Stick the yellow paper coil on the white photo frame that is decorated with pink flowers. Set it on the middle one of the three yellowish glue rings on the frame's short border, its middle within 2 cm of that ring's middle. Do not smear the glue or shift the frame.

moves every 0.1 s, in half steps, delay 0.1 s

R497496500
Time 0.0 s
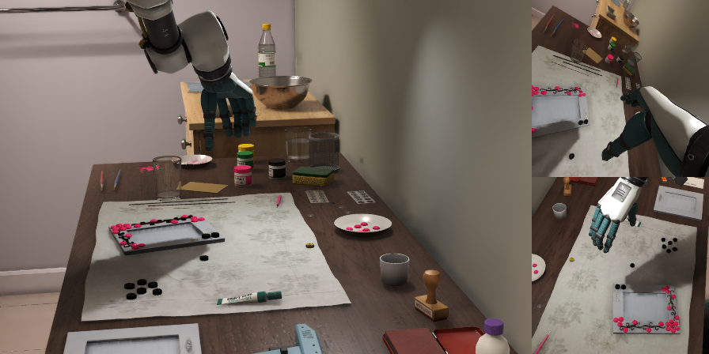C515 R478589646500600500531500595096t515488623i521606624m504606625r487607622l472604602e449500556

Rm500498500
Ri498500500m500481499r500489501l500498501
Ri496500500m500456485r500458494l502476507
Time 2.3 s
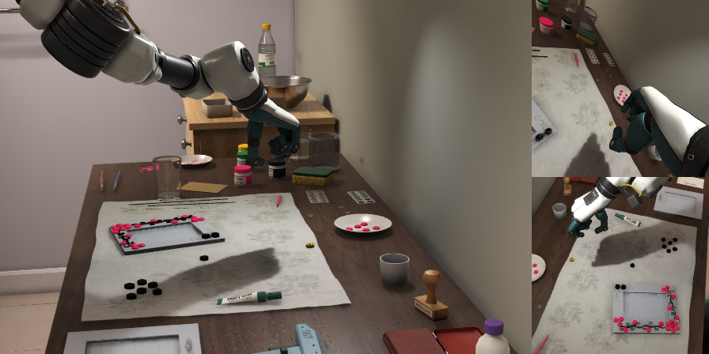C515 R501603643500600500576500565017t517523607i517568608m506544575r490540566l478540560e435532564

R527512498t500501500i500502500m499500500r500499500l500499500
R518508499498504499500i499506502m500500501r500500501
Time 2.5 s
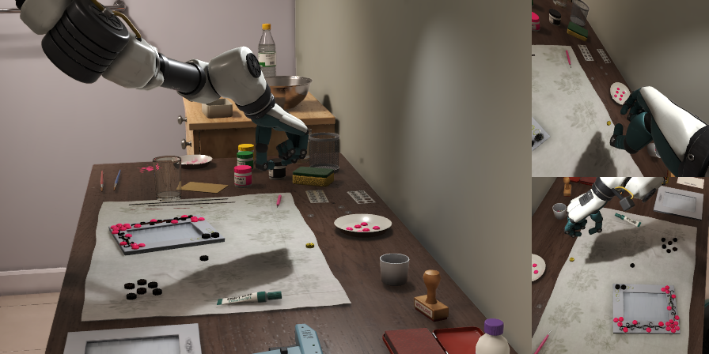C515 R505605642499600500579500561007t517530604i518561605m506544573r490540564l479540558e434534568

R511502499l500500501
R503500500
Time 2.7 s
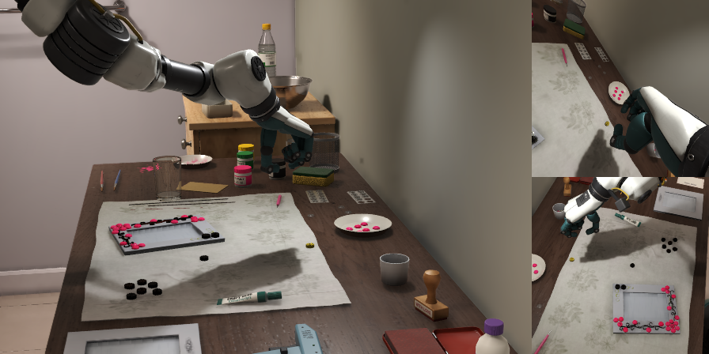C515 R507606642500600500580500561014t517526606i517567607m506544574r490540566l478539559e434535570

hold
hold
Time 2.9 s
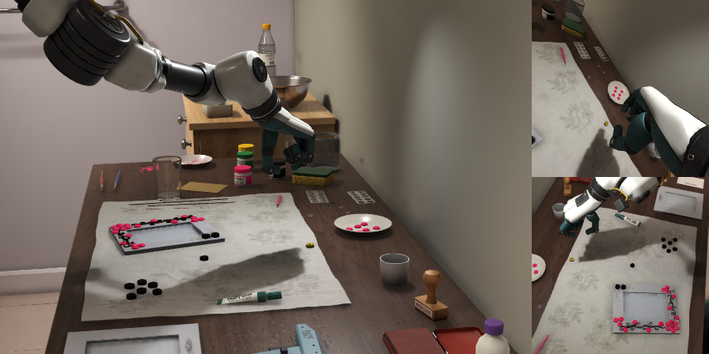C515 R507606642500600500580500561016t517525606i517568607m506544574r490540566l478539559e434536571

hold
R497496500
hold
R497492500
hold
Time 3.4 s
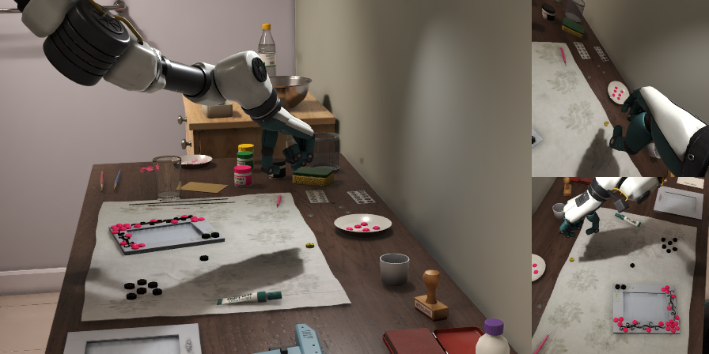C515 R507606642500600500580500561016t517525606i517568607m506544574r490540566l479539559e434536571

hold
hold
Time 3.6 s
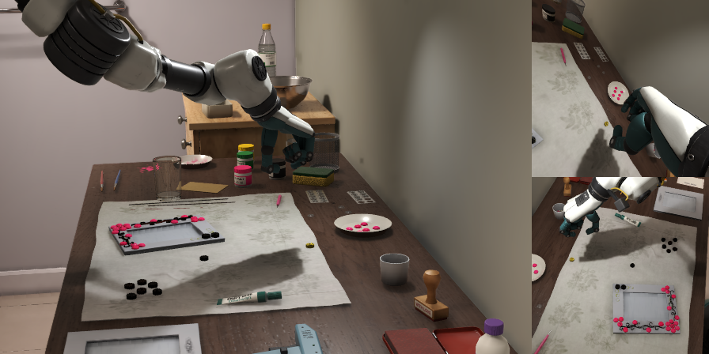C515 R507606642500600500579500561016t517525606i517568607m506544574r490540566l479539559e434535571

R497500500
R497514500e502516501
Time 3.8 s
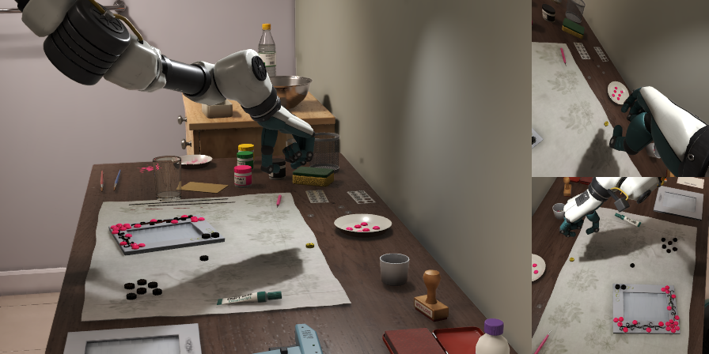C515 R507606642500600500580500561016t517525606i517568607m506544574r490540566l479539559e434535571

R497532500e502534501
R497548500e500550503
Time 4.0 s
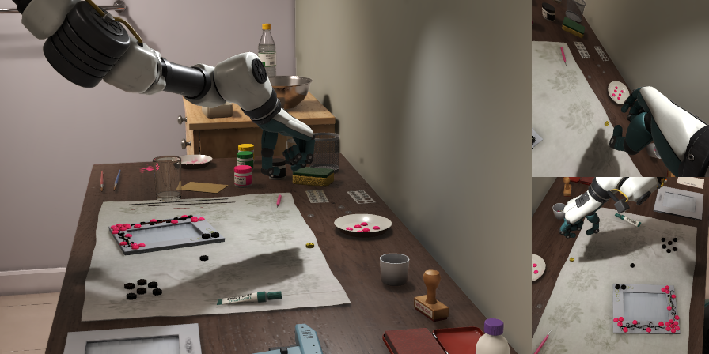C515 R507608642500600500579500561016t517525606i517568607m506544574r490540566l479539559e434536571

R499548502e499550504
R497546500e500546503
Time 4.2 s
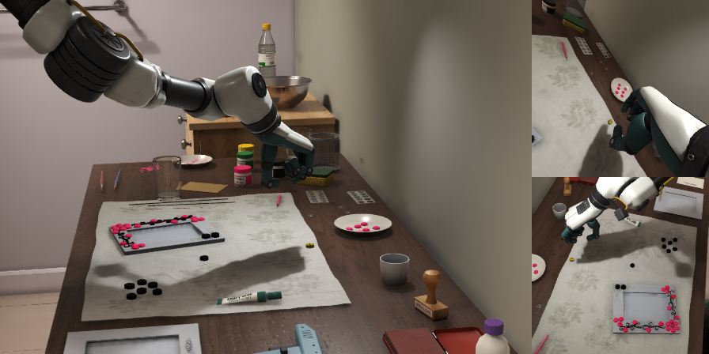C515 R507614642500600500580500561016t517525606i517568607m506544574r490540566l479539559e433542571

R497540500e503542500
R499528502e509534495
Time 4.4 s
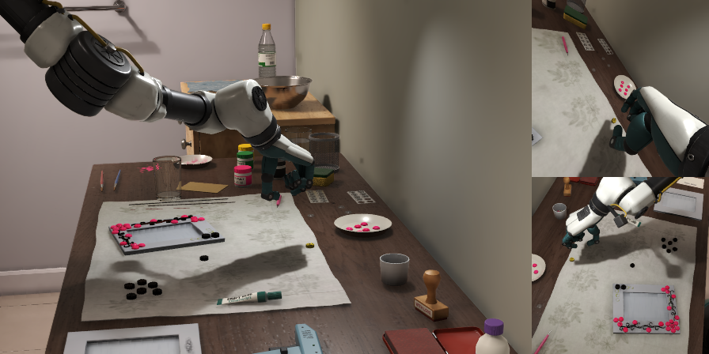C515 R507620642500600500580500561016t517525606i517568607m506544574r490540566l479539559e433547571

Re509520495
hold
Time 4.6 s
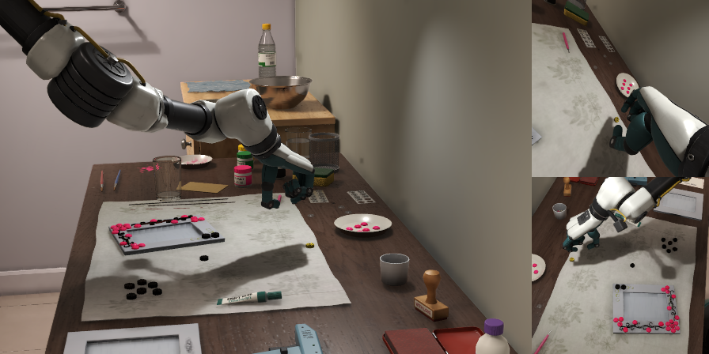C515 R507623642500600500579500561016t517525606i517568607m506544574r490540566l479539559e434551571

hold
hold
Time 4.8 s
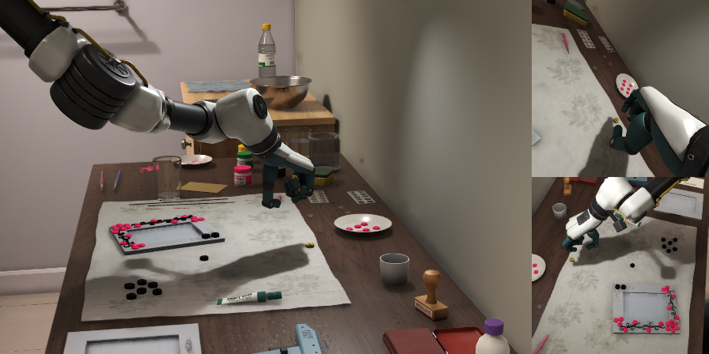C515 R507622642500600500579500561016t517525606i517568607m506544574r490540566l479539559e435552570

hold
R508508499
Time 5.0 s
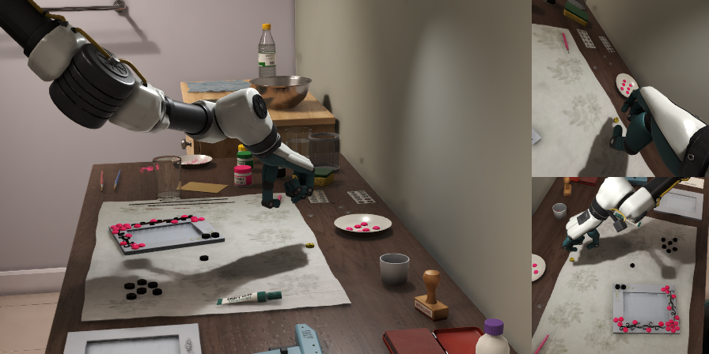C515 R507622642500600500580500561016t517525606i517568607m506544574r490540566l479539559e435551570

R524516498
R541524496
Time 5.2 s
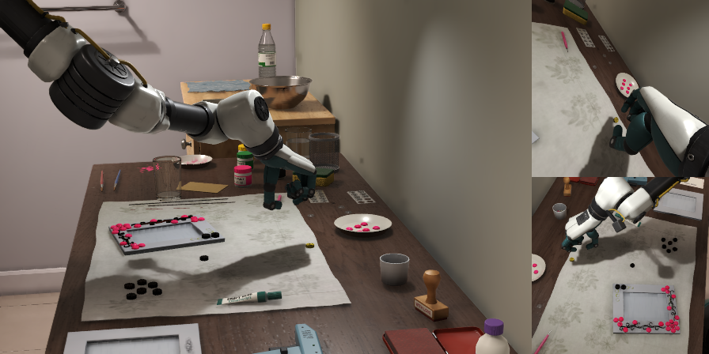C515 R508624642500600500580500561016t517525606i517568607m506544574r490540566l479539559e435552571

R549528495501500498500
R536534495
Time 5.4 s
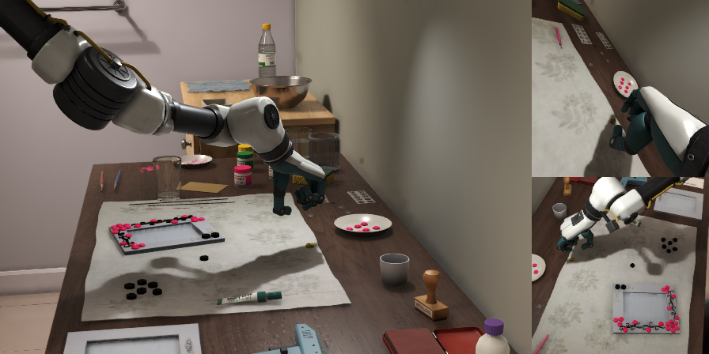C515 R513626641500600500579500561016t517525606i517568607m506544574r490540566l479539559e435553576

R517534498
R503526500
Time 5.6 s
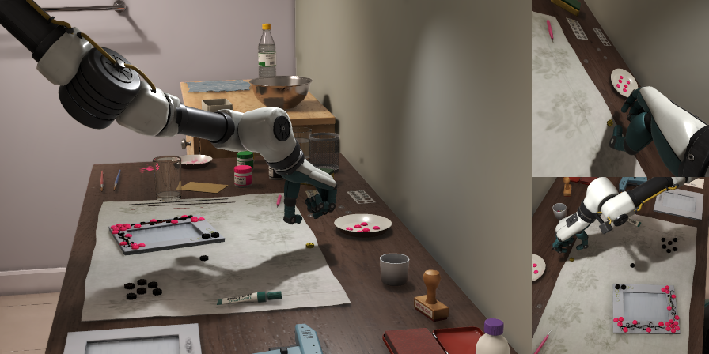C515 R517630641500600500579500561016t517525606i517568607m506544574r490540566l479539559e435554582

R498514499
R496504499
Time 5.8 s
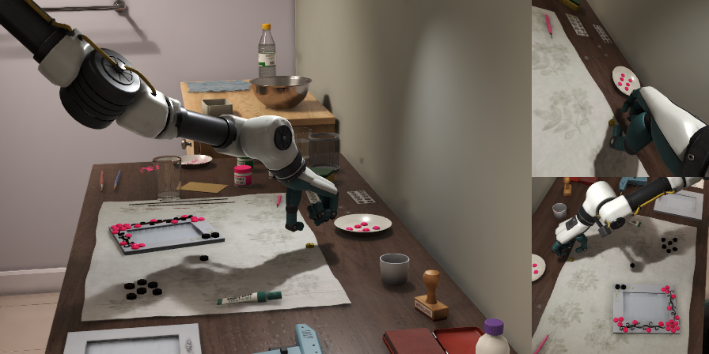C515 R518633641500600500579500561016t517525606i517568607m506544574r490540566l479539559e434555586

hold
R498496499
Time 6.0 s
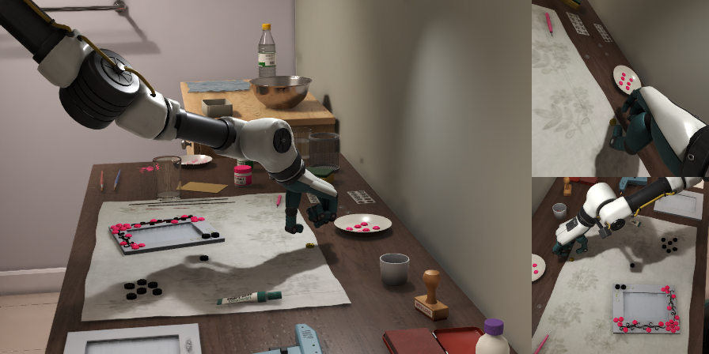C515 R517634641500600500579500561016t517525606i517568607m506544574r490540566l479539559e434555587

hold
hold
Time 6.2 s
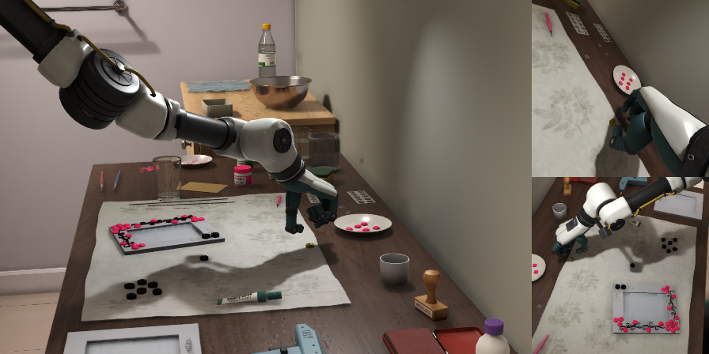C515 R518634641500600500580500561016t517525606i517568607m506544574r490540566l479539559e434555587

R500506500
R500516500
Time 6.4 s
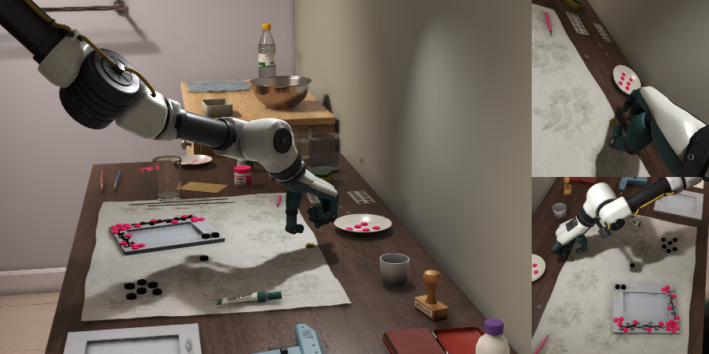C515 R518634641500600500580500561016t517525606i517568607m506544574r490540566l479539559e434555588

R500520500
R498520499
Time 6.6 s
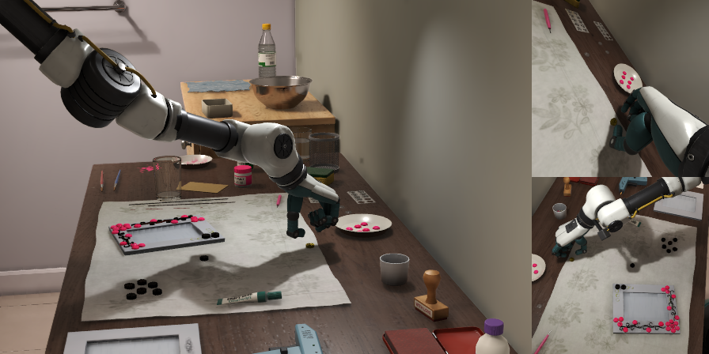C515 R518637641500600500580500561016t517525606i517568607m506544574r490540566l479539559e434556590

R497518500
R496512499
